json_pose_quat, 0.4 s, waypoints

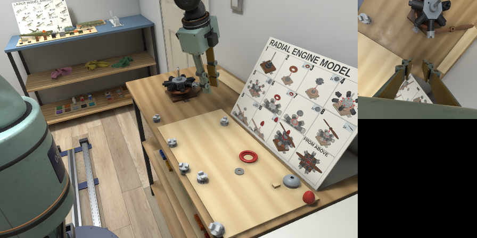R 705 90 904, 21 8 -98, 85 48 22, 36. Camera 292 -753 1353, 26 80 -53, 93 -36 -9
{"arm": {"position": [0.705, 0.090, 0.904], "rotation": [0.071, 0.503, 0.857, 0.086], "gripper": 0.036}}

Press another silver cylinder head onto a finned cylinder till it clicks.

{"arm": {"position": [0.677, 0.045, 0.899], "rotation": [0.262, 0.466, 0.845, -0.011]}}
